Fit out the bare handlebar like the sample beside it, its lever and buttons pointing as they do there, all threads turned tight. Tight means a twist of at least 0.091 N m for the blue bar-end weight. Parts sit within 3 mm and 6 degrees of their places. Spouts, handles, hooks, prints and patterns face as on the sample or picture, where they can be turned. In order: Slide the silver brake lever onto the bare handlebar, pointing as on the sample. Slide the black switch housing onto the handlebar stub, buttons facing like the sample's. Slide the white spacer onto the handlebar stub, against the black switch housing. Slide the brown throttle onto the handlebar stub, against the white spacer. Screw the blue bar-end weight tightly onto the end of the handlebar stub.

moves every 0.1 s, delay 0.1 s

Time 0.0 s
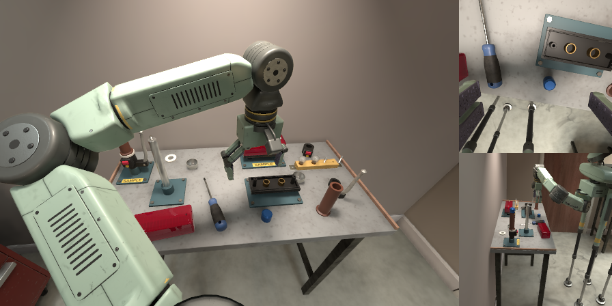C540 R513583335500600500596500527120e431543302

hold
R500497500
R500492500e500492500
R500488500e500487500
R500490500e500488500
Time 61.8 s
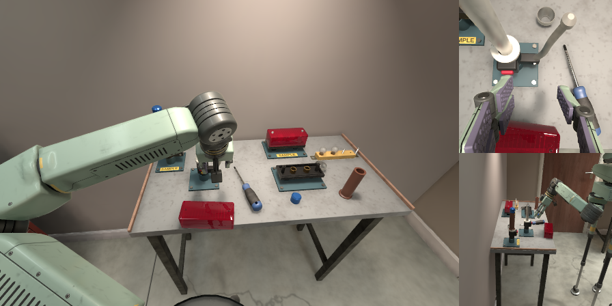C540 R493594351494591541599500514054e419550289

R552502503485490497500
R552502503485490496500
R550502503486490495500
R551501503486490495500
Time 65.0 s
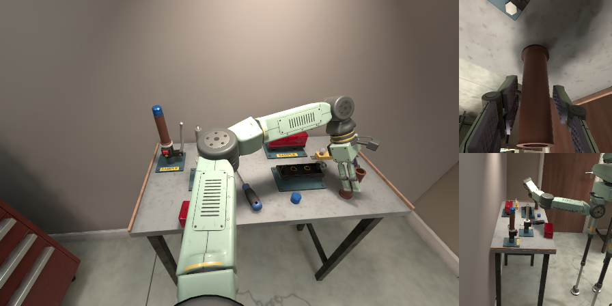C540 R597612351539584462570499572043e491571336

hold
R500500500
hold
hold
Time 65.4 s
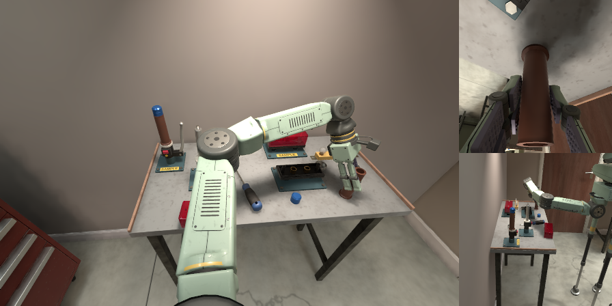C540 R597612351539584462570499572031e491571336

hold
hold
R500500500500500500497
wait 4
R500491500
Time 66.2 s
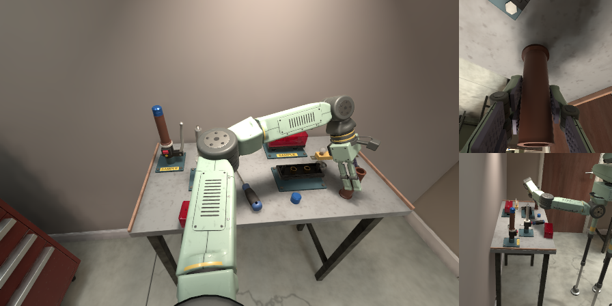C540 R597612351539584462570499572031e491571336

R499480500500499500500
R498466500500496500500
R494459501500491500500
R479462503500487500500
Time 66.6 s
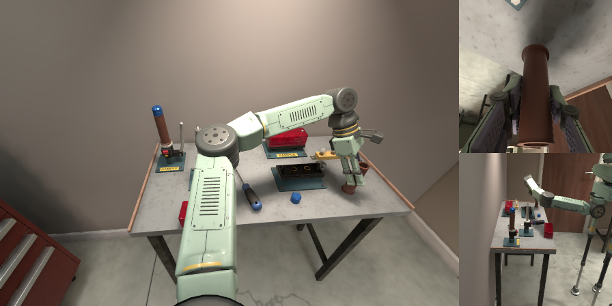C540 R596601351541584464567499575031e489564335

R463470505500484500500e454478491
R454475507500482500500
R450477508500482500500
R451480507499483500500
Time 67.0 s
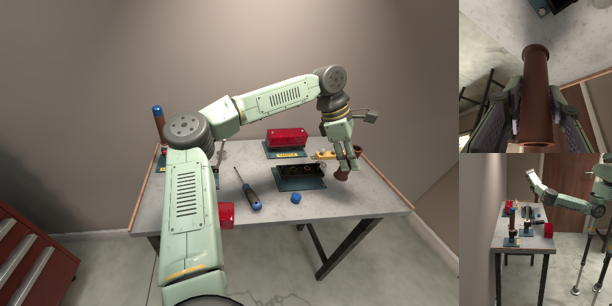C540 R580589353548584476546499589031e467556330

R452480507499484500500
R450479507500483500500
R450479508500483500500
R451480508500483500500
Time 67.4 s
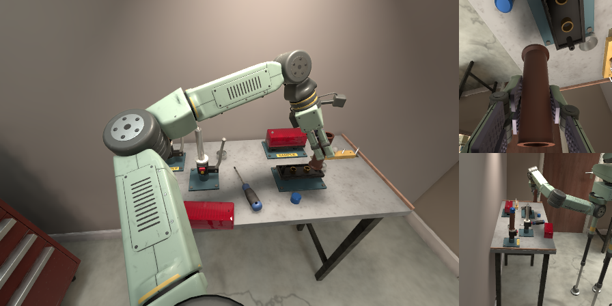C540 R561581355553584488525499597031e451552322

R450479508499483500500
R451479507499484501500
R451480507500483501500
R452480507500483500500
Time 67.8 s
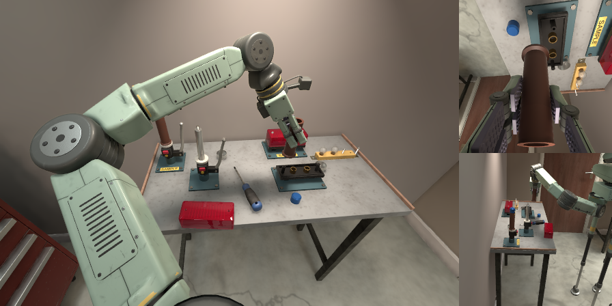C540 R537571359554584503496499600031e432546305

R451479508500483500500e476500472
R449479508500483500500e479502474
R449480508499483500500e481498472
R451479508499483500500
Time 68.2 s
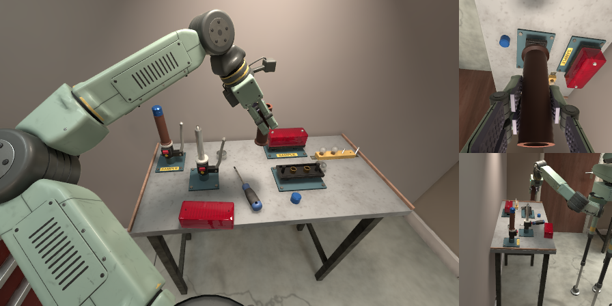C540 R516562362552584517471499596031e423545292

R450479507500483501500
R450480507500483501500e488498477
R451481507500483500500e490504484
R451486508500483500500e491502482
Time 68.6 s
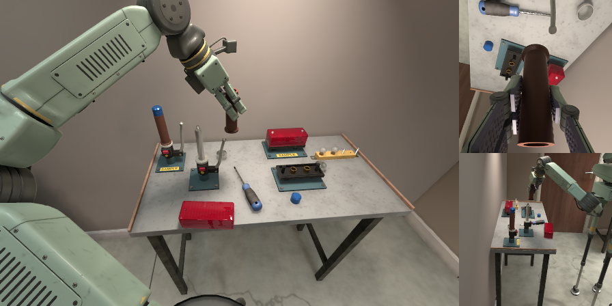C540 R494553365546584529448499585031e417544282

R453491508500483500500e492498480
R464498506500487501500
R476504503500491501500
R488505502
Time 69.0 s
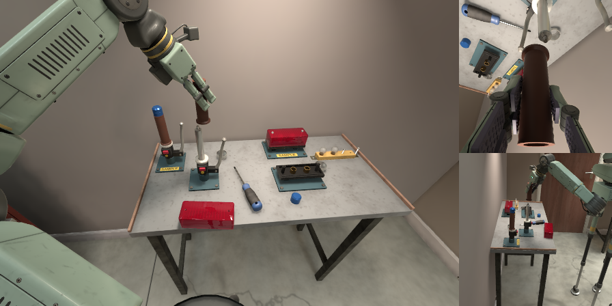C540 R476550368538584538430499572031e414544275

hold
hold
hold
hold
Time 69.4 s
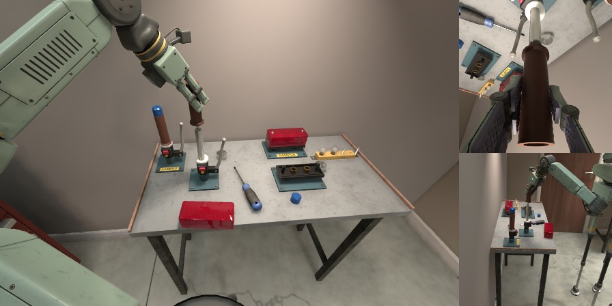C540 R474551368537584539429499570031e414544274

R500507500
R500513501
R500515501
R500513500
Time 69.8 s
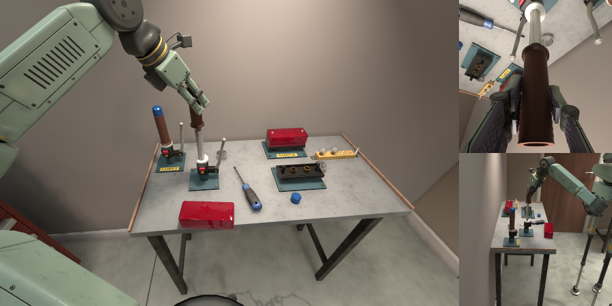C540 R474555368537584539429499570031e413546274

R500514500
R500516500500499499500
R500523500
R500530500
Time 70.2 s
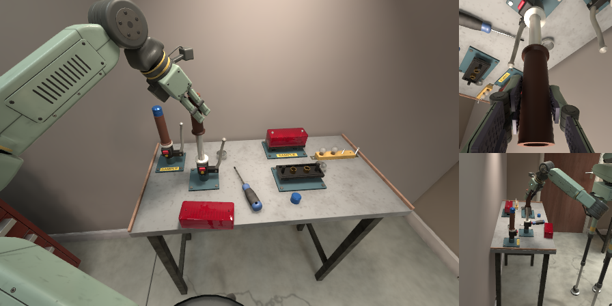C540 R474561368538584540428499570031e411550273

R500536500
R500538500
R500536500
R500531500
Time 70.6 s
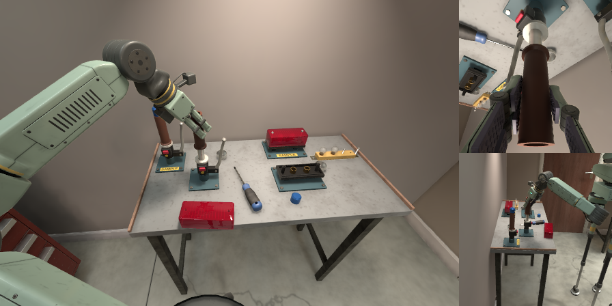C540 R474577368538584540428499570031e408558271

R500523500
R500515500
R500508500
hold
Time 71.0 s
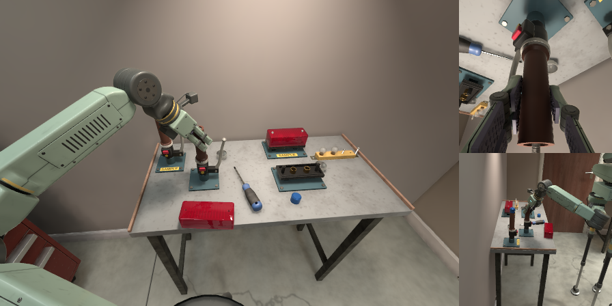C540 R474586368538584540428499570031e407562270

hold
R500501500500500500517
hold
hold
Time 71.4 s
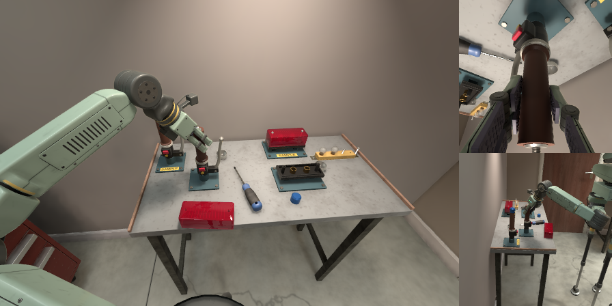C540 R474586368538584540428499570033e407562270

hold
hold
hold
hold
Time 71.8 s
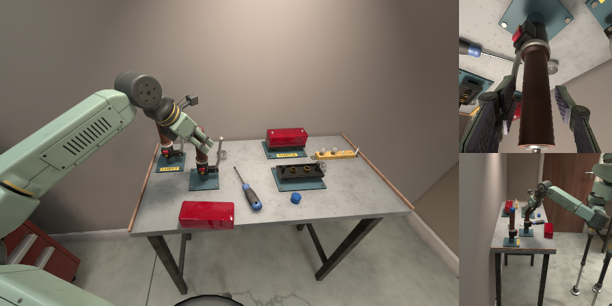C540 R474586368538584540428499570048e407562270

hold
R495496495
R489492488
R484487477499499501500
R486485469498497502500
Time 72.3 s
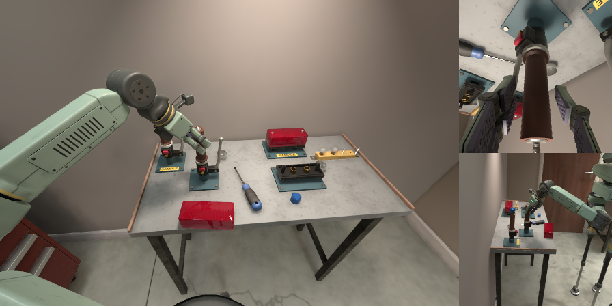C540 R470583363537584540428499569048e406562264

R506493467496493504500
R528504471494490505500
R542511477492488506500
R544514481492488505500
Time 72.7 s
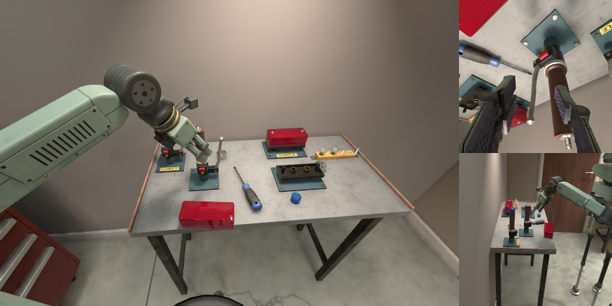C540 R479583351526589537419499559048e408550260

R547515482492488505500e514479532
R547515483492488504503e515497549
R548515486492488504500e518504558
R546514489492488503500e526501559
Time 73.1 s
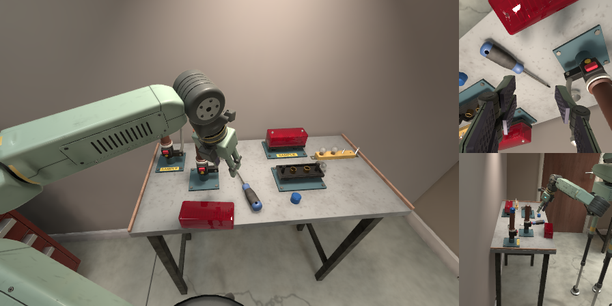C540 R499590344513594531410499543052e415545278

R549514492491487503500e533506566
R549514497491487503500e540503563
R550515500491487502500e545498555
R549514502491488502500e547504551
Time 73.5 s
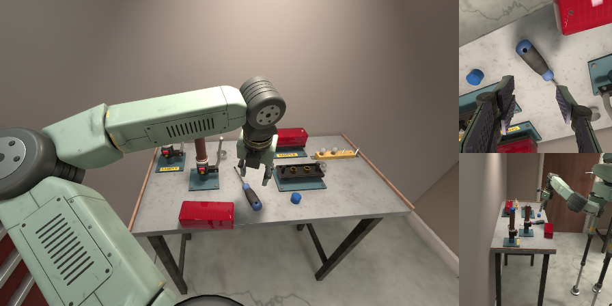C541 R520596342504598519403499526051e431545304

R550514503491488501500e550508547
R549515504492488501500
R548514504492488500500
R543511503493490500500
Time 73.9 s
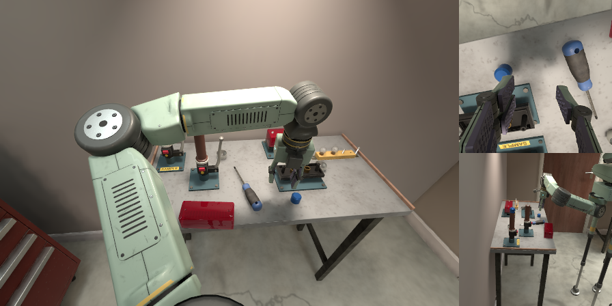C540 R541602344500600507400499508051e453547321

R533509502495492500500
R522506502496494499500
R511503501
R504501501
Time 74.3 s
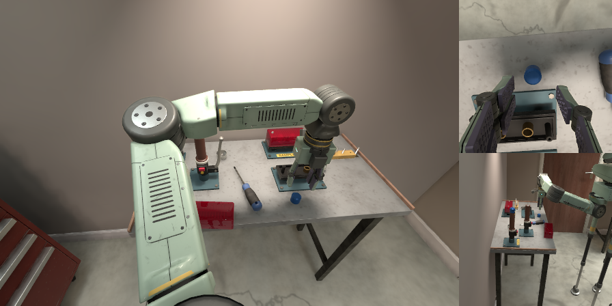C540 R552605344499600500400499499051e464548326

hold
hold
R499506500
R499513500500500500497
R500522500
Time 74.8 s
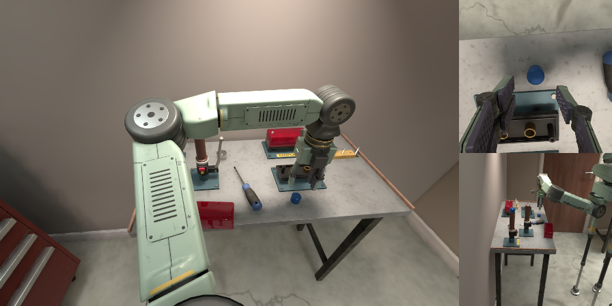C540 R552607345500600500400500499051e463549326

R500527500500500500490
R500528500
R500526500
R500521500
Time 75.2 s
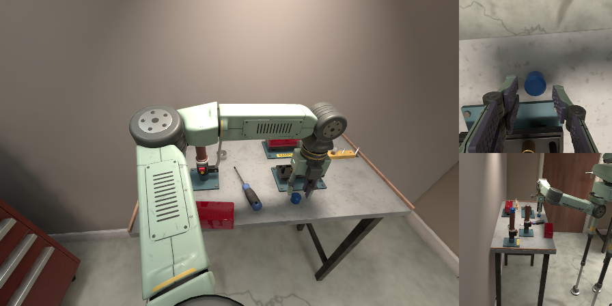C540 R552618345500600500400500499041e463554328

R500516500
R500508500
R500503500
hold
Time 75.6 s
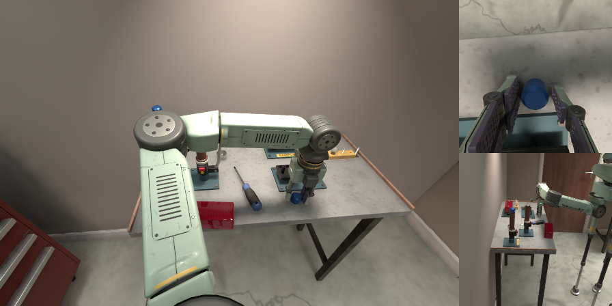C540 R552623345500600500400500499041e463556328

hold
R500500500500500500486
hold
hold
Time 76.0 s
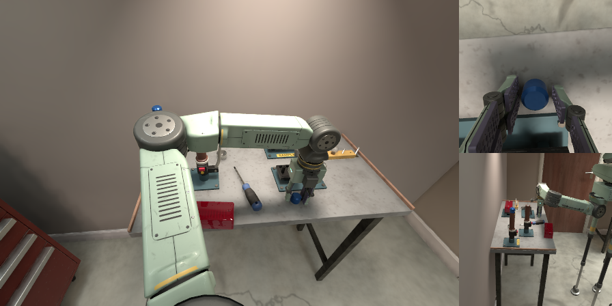C540 R552624345500600500400500499037e463556328

hold
R500500500500500500496
hold
hold
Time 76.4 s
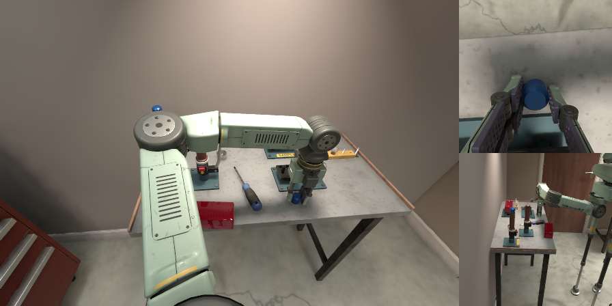C540 R552624345500600500400500499029e463556328

R499491500500499500500e498499499
R497481501500497500500
R492472503500493500500
R485467504500488500500
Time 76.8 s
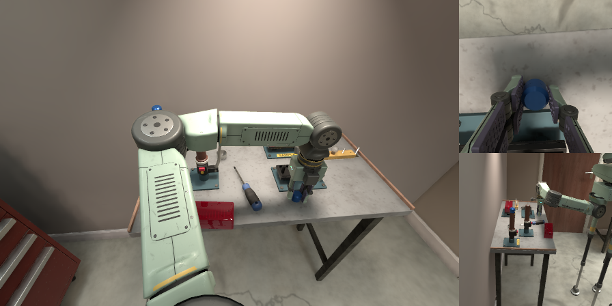C540 R551618345500600500400500496029e461553327

R481468505500483500500
R480474506500482500500
R480478507500482500500
R480479506500482500500e485498492
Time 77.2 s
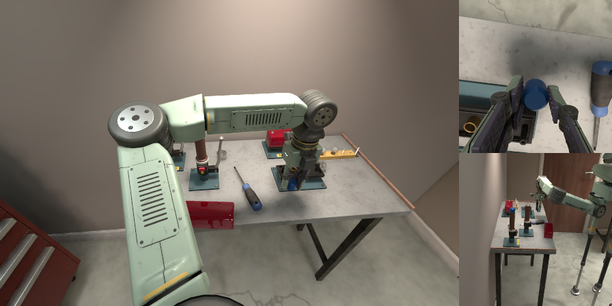C540 R543606347500600501404500472029e455546321

R479479506500482500500e485506495
R479480507500482500500e488500493
R479480506500482501500
R480479506500482501500
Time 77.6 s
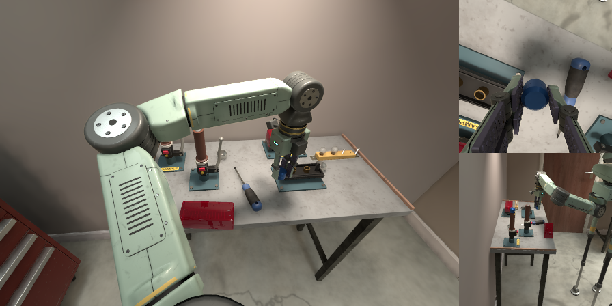C540 R534597350500600501415501447029e449546318

R479479506500481500500
R479480506500482500500
R479480506499482500500
R480480506499482500500
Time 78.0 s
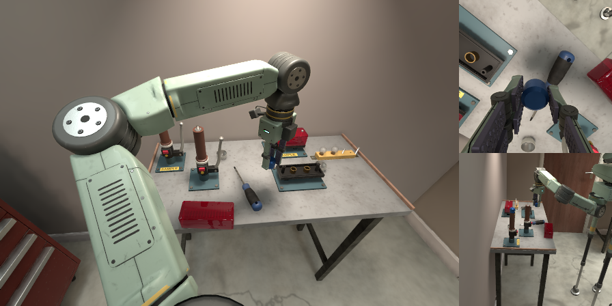C540 R524588352500600501433500426029e444540312

R478480507500482500500
R477480507500482500500e490499491
R477482506500482500500e490507496
R477484507500482501500e491502494
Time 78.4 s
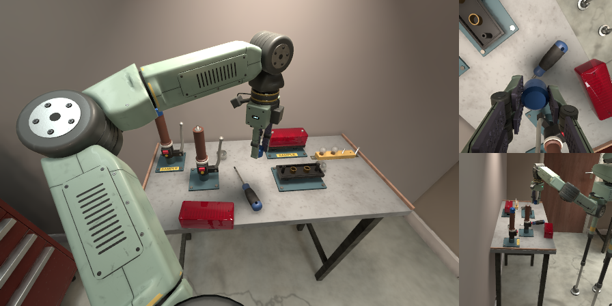C540 R515580355501600500456500410029e440539308

R477485507500482501500
R476484507500481500500
R475485507500482500500
R475486508500482500500
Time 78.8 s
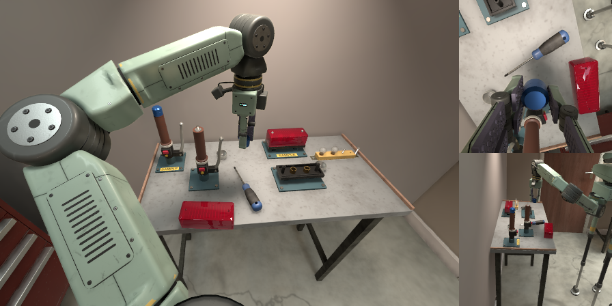C540 R505573358500600500482500402029e436536303

R476486508500482500500
R475485507500482500500
R475485507500482501500
R475486507500482501500
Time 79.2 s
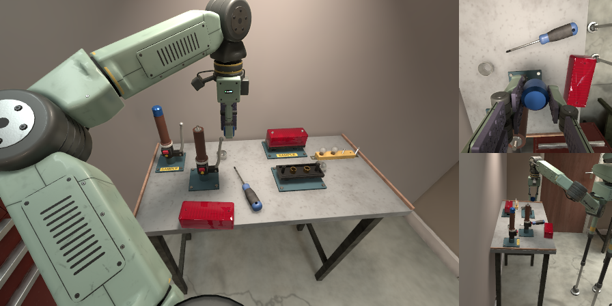C540 R494567361500600500509500400029e435532297

R475487508500482500500
R474487508500482500500
R473489508500482500500
R473492507500484501500
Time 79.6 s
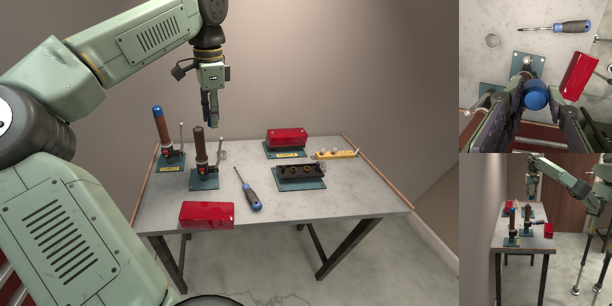C540 R483561365500600500535500406029e434529294

R477496507500487501500
R483499505500492500500e497503499
R491501503500496500500
R497500501
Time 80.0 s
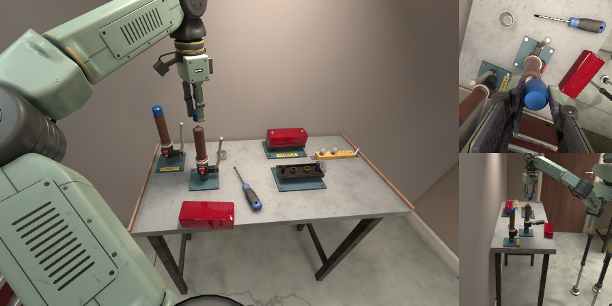C540 R474560367500600500551500414029e433529293

hold
hold
R500500500
R500502500500497500500
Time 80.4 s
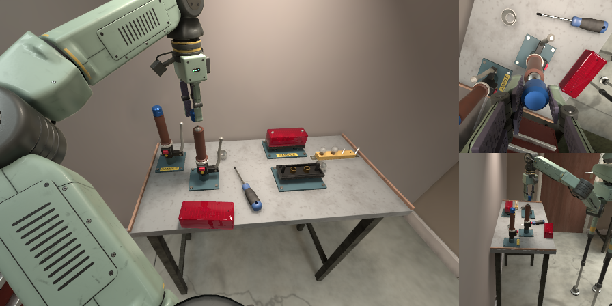C540 R474560367500600500551500414029e433529293

R500504500500493500500
R500505500500492500500
R500505500500491500500
R501505501500491500500
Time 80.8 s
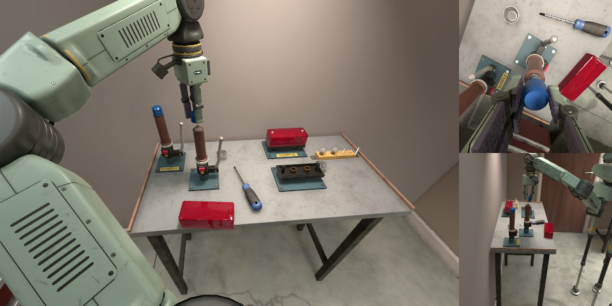C540 R474562367500600500559500419029e433529292

R501505501500491500500
R501505500500492500500
R500504500501494500500
R500504500
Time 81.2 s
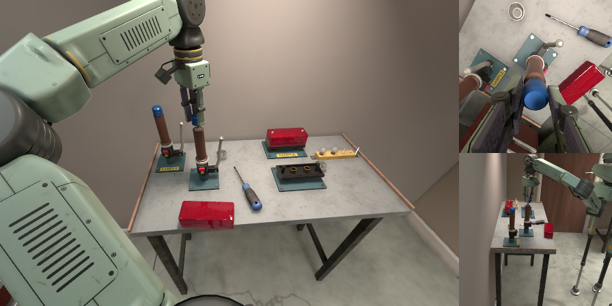C540 R474564368500600500569500427029e433528291

R500505500500499500500
R500505500
R500505500
R500505500
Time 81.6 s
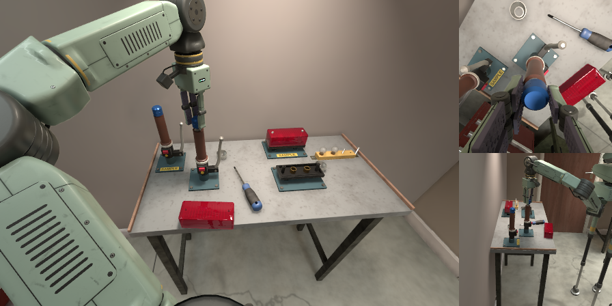C540 R474566368500600500570500429029e432529291

R500505500
R500505500
R500500500
hold
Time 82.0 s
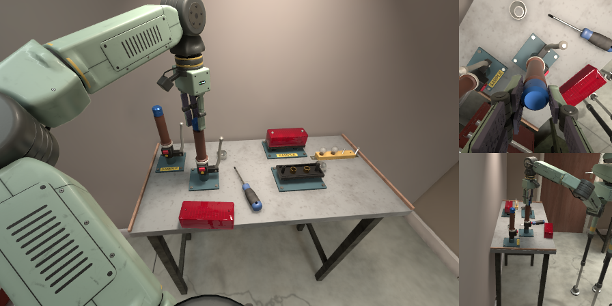C540 R474567368500600500570500429029e432529291

hold
hold
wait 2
R500500500500523500500
R500500500500547500500
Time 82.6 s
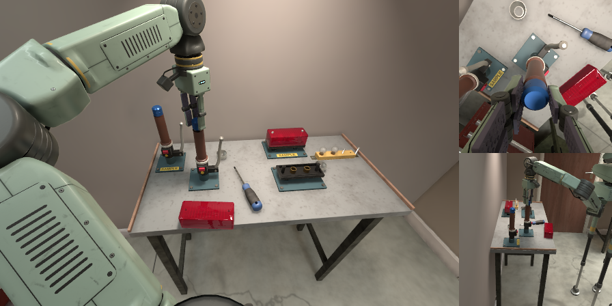C540 R474567368500600500567500426029e431530292

R500500500500556500500
R501500500500556500500
R501500500500555500500
R501500500500556500500e496519510
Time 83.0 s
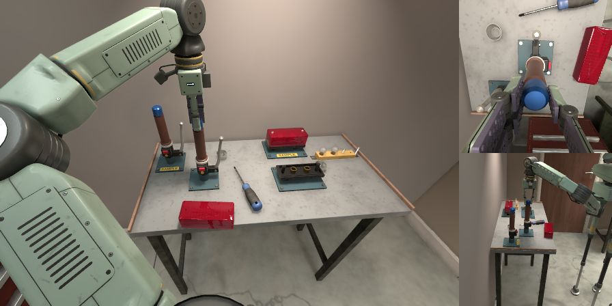C540 R474567368500600500492500400029e429537296

R501500499500556500500
R501500499500557500500e499509505
R501500499500557500500e499502500
R501500499500555500500
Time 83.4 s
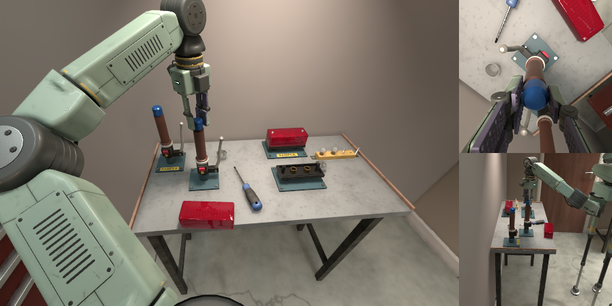C540 R474567368499600500420500440029e429541298

R501500499499555500500e500500500
R501500499499557500500
R501500499500556500500e500498498
R501500499499556500500
